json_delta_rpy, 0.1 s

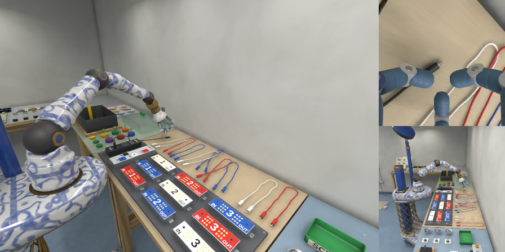R 687 203 56, 39 -19 -90, 5 -97 23, 21, tips 0 -19 133, 16 9 133, -16 9 133. Base. Camera 53 -718 538, 62 69 -37, 75 -66 1

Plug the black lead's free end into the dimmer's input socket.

{"arm": {"position": {"x": 0.3, "y": -0.2, "z": -9.2}, "rotation": {"roll": 0.1, "pitch": -0.2, "yaw": -0.2}}}
